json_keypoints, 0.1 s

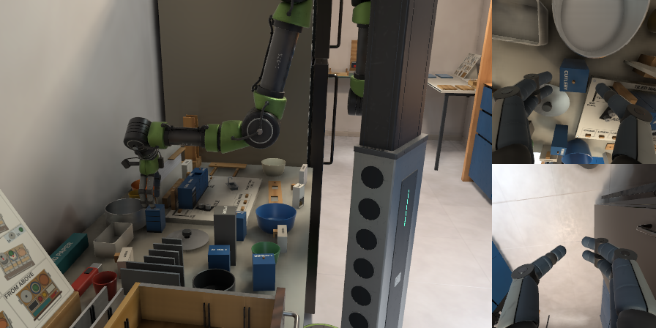R 172 -618 150, 0 0 -100, 88 48 0, 23, tips 0 -21 146, 12 20 147, -12 20 147. L 472 390 107, 0 0 -100, 55 -83 0, 65, tips 0 42 145, 12 -40 147, -12 -40 146. Base. Camera -543 1169 640, 60 -73 -32, -77 -63 0
{"right": {"points": [172.3, -617.9, 270.3, 153.0, -628.4, 150.4, 191.0, -607.5, 150.3], "thumb": [0.0, -20.6, 145.6], "index": [11.5, 20.0, 146.7], "middle": [-11.5, 19.8, 146.7]}, "left": {"points": [472.3, 390.5, 227.5, 495.7, 354.6, 107.5, 448.7, 426.0, 107.5], "thumb": [0.0, 42.1, 145.1], "index": [11.5, -40.5, 146.5], "middle": [-11.5, -40.5, 146.5]}, "base": [0.0, 0.0, 0.000]}

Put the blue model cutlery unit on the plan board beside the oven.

{"right": {"points": [172.5, -617.9, 270.3, 152.9, -628.4, 150.4, 191.3, -607.3, 150.3], "thumb": [0.0, -20.9, 145.6], "index": [11.5, 20.3, 146.8], "middle": [-11.5, 20.0, 146.9]}, "left": {"points": [471.4, 390.4, 197.5, 494.9, 354.3, 77.6, 447.6, 426.2, 77.5], "thumb": [0.0, 42.4, 145.1], "index": [11.5, -40.7, 146.5], "middle": [-11.5, -40.8, 146.5]}}
